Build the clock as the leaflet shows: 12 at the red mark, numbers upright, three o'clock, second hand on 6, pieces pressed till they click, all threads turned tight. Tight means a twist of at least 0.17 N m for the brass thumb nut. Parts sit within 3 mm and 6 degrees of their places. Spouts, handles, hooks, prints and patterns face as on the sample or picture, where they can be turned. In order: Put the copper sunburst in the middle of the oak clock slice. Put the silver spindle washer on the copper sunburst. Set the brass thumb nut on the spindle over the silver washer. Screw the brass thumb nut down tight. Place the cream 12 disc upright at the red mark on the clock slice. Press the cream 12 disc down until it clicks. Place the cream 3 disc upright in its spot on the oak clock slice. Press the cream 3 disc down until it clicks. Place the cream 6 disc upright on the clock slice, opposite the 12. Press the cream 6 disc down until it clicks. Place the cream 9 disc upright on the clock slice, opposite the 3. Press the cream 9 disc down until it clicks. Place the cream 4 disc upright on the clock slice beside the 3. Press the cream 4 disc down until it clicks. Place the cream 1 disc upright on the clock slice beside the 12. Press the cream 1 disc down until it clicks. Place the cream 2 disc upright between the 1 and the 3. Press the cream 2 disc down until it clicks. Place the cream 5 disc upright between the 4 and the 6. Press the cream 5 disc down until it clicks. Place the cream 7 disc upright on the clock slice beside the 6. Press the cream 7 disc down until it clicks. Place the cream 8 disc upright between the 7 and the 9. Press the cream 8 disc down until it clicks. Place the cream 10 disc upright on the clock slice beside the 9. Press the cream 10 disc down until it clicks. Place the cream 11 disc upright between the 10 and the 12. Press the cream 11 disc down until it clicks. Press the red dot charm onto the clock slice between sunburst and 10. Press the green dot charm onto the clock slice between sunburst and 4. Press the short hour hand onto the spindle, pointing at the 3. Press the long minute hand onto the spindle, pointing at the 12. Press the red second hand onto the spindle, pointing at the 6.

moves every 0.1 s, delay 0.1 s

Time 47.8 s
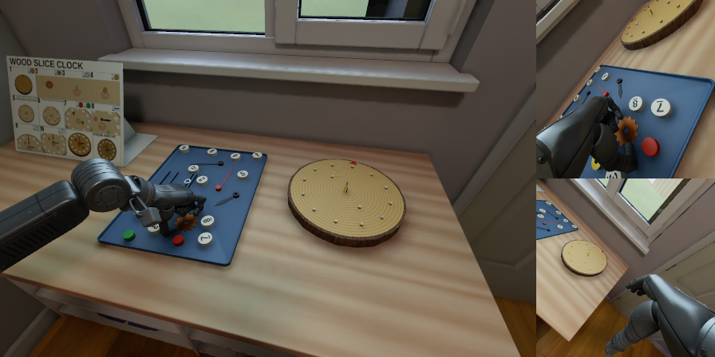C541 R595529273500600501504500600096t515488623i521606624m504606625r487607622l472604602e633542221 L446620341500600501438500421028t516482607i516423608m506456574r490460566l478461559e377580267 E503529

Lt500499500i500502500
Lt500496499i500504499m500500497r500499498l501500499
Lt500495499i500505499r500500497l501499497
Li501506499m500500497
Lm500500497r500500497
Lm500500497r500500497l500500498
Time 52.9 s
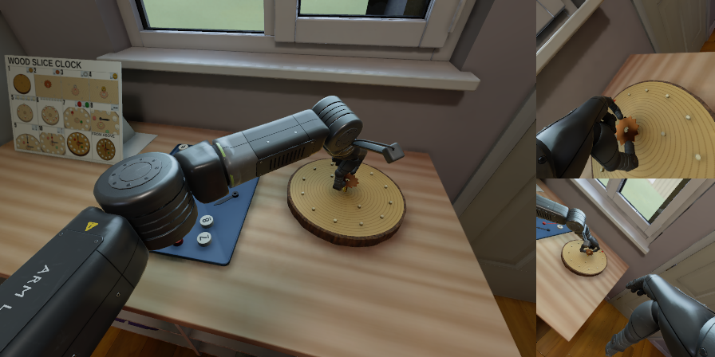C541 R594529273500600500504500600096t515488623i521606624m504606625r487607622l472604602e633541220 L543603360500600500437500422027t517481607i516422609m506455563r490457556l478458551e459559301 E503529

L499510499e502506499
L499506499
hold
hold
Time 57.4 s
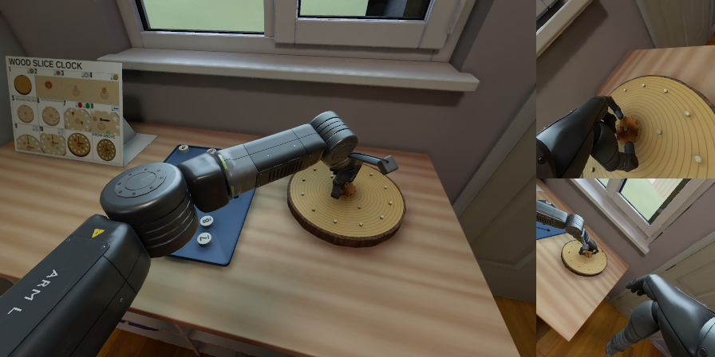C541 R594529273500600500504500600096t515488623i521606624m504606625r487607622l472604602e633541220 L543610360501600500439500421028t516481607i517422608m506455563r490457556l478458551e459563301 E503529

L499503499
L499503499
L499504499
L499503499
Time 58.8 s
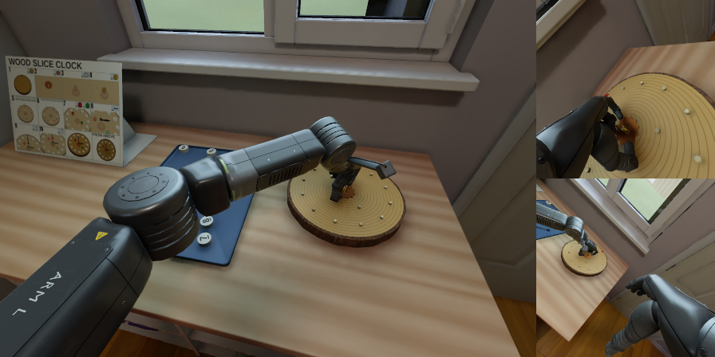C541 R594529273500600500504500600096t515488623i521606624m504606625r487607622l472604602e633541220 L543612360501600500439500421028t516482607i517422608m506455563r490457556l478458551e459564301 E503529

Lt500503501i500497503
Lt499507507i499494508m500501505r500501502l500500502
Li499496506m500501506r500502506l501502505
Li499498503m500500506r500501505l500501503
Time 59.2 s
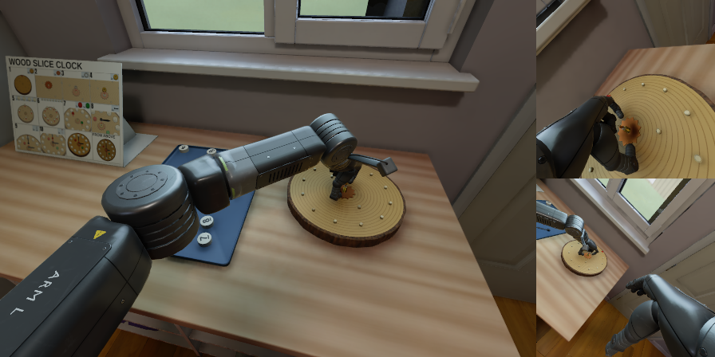C541 R594529273500600500504500600096t515488623i521606624m504606625r487607622l472604602e633541220 L543611360501600500439500421035t516487611i516417614m506456565r490458557l478458552e459563301 E503529

Lm500500506r500503504l501502505
L499497499t501493492i500506492m500500506r500501506l501501505
L499496499t502488492i501511492l501501504
L499490499i501511494
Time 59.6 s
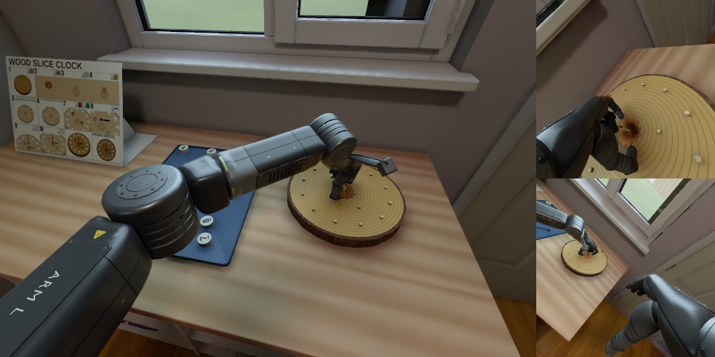C541 R594529273500600500504500600096t515488623i521606624m504606625r487607622l472604602e633541220 L543610360501600500439500421031t516485610i516421611m506456573r490460564l479461559e459563301 E503529

L499481499t501492498i501510499
L492472500t500498500i501505500
L479468502500501500500i501503500
L461472505i500501500e466486506
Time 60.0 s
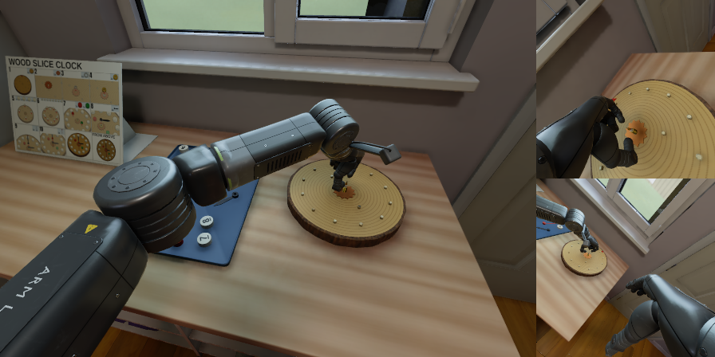C541 R594529273500600500504500600096t515488623i521606624m504606625r487607622l472604602e633541220 L539601361501600500438500421018t517476607i517431608m506456574r490460566l479461559e455559302 E503529

L443482508500501500500t500498500e450491505
L432492510500501500500t500499499i500502499e442499503
L428496511500502500500t500495498i501506498m500500498r500500498l500500498e442504499
L427499511t500499500i500501500m500500501r500500499l500501500e445505495
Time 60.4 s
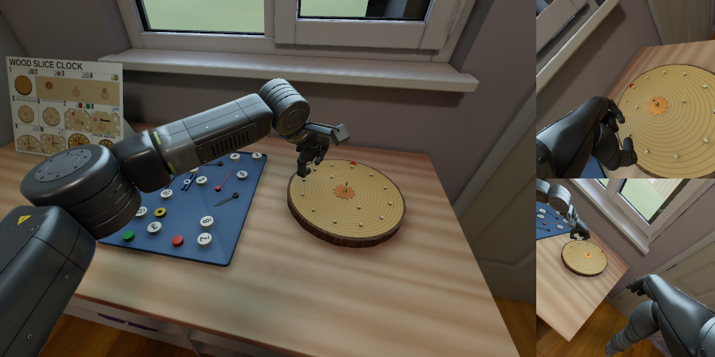C541 R594529273500600500504500600096t515488623i521606624m504606625r487607622l472604602e633541220 L514596364501600501437501422015t517475606i518434607m506456574r490460566l479461559e433557303 E503529

L428499511499502500500t501496499i501503499m500500499r500500499l500500499e449505491
L429502510t500500501i499497501m500500501r500500501l500500501e453506488
L429504510500502500500e457508487
L429504511i499497501e460507485
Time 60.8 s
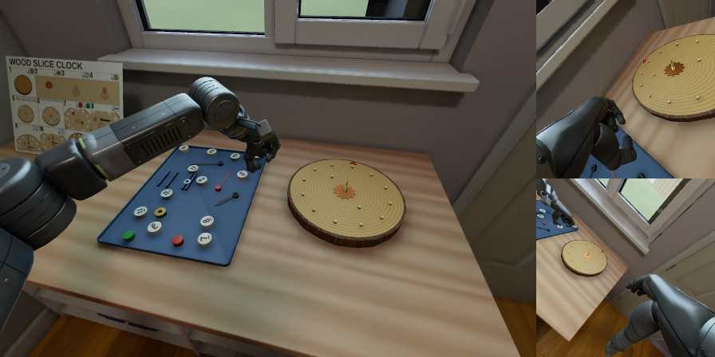C541 R594530273500600501504499600096t515488623i521606624m504606625r487607622l472604602e633542220 L489597369501600500436500424012t517472606i518434607m506456574r490460565l479461559e417559300 E503529

L428508511500502500500t500501500e464508484
L429510511e469508485
L431513511500501500500
L436518510500501500500
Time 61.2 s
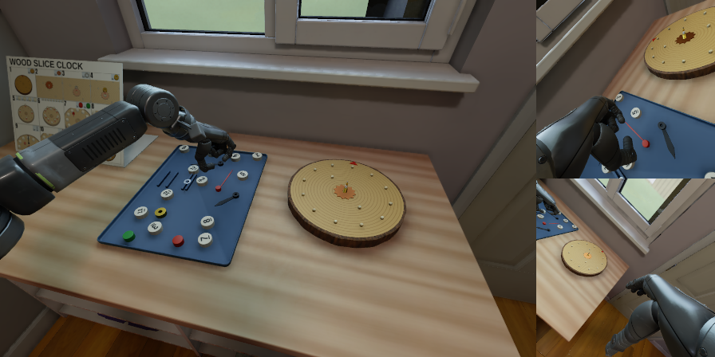C541 R595530273500600500504500600096t515488623i521606624m504606625r487607622l472604602e633542220 L460601373501600500434501425014t517473606i517432607m506456574r490460566l478461559e401562293 E503529

L443522509
L457525506500501501500
L476524503
L489519501
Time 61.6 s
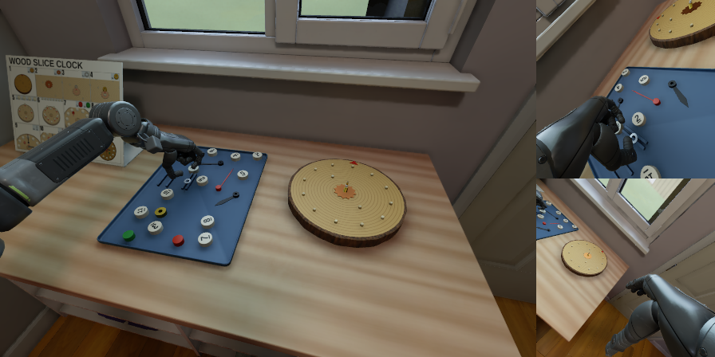C541 R595529273500600500504500600096t515488623i521606624m504606625r487607622l472604602e634542220 L439610376501600500433500426014t517473606i517432607m506456574r490460566l479461559e395568288 E503529

L496511500500500500500
L499504499
hold
hold
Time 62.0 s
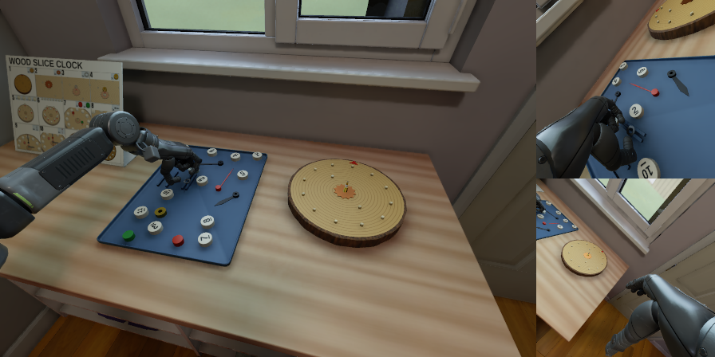C541 R595529273500600500504500600096t515488623i521606624m504606625r487607622l472604602e633542220 L437615376501600500433500426014t517473606i517432607m506456574r490460566l479461559e394570287 E503529

hold
hold
hold
L501499499
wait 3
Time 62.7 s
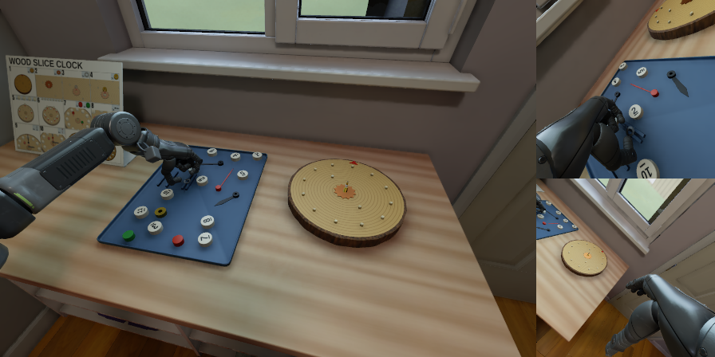C541 R595529273500600500504500600096t515488623i521606624m504606625r487607622l472604602e633542220 L438615376500600500433500426014t517473606i517432607m506456574r490460566l479461559e394570287 E503529

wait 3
L500499500
L500500500
L500502500
L500504499
L500505499
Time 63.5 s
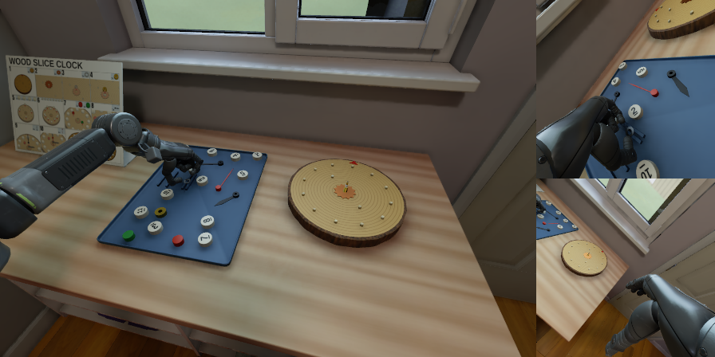C541 R595529273500600500504500600096t515488623i521606624m504606625r487607622l472604602e633542220 L438616377500600500433500426014t517473606i517432607m506456574r490460566l479461559e395571287 E503529

L500504499
L499503499
hold
L499500499
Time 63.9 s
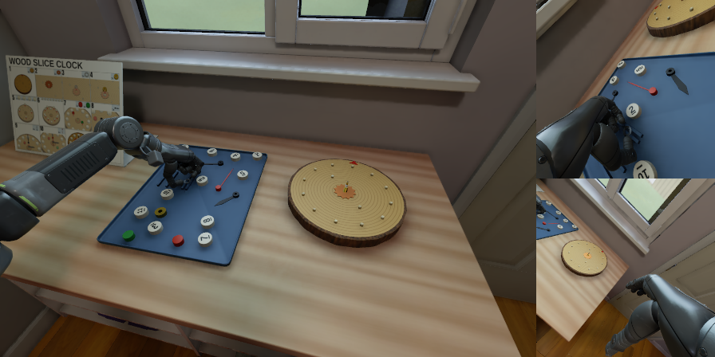C541 R595529273500600500504500600096t515488623i521606624m504606625r487607622l472604602e633542220 L438618377500600500433500426014t517473606i517432607m506456574r490460566l479461559e395572287 E503529

Lt500498500i500503500
Lt501495500i501505500
hold
Li500505500
Li500505500
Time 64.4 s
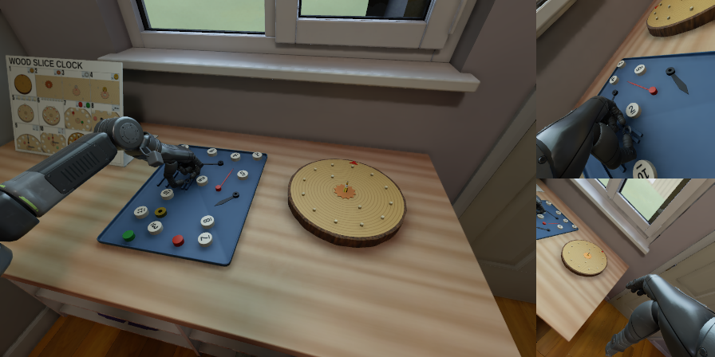C541 R595529273500600500504500600096t515488623i521606624m504606625r487607622l472604602e633542220 L438618377500600500433500426008t518469606i518437608m506456574r490460566l479461559e395572287 E503529

Lt500499500
Lt500498500i501505500
Lt500497500i501505500
Lt500496500i500503500
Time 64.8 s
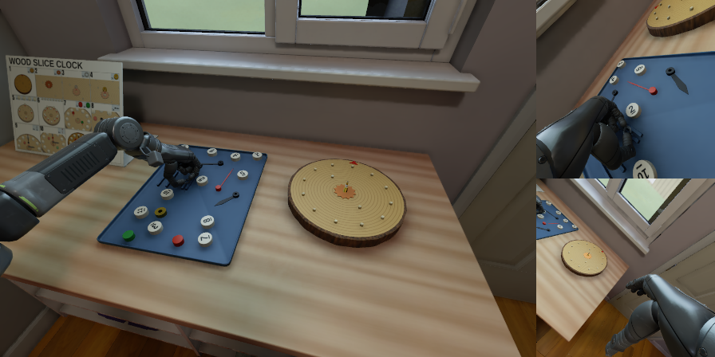C541 R595529273500600500504500600096t515488623i521606624m504606625r487607622l472604602e633542220 L438618377500600500433500426004t518468606i518441608m506456574r490460566l479461559e395572287 E503529

Lt500499500i500502499
Lt500497499i500504498m500500498r500500498l500500498
Lt500497498i501504498m500500497r500500497l501500497
Li501504498m500500497r500500497
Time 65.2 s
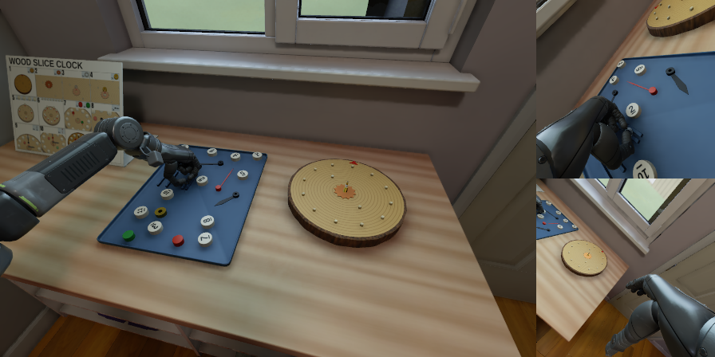C541 R595529273500600500504500600096t515488623i521606624m504606625r487607622l472604602e633542220 L438618377500600500433500426000t518464606i519445607m506456574r490460566l478461559e395572287 E503529

Lt500497499m500500497r500500497l501499497
Lt500501502i500500502m500500503r500500503l500500503
Lt500498502i500501502
Lt500497502
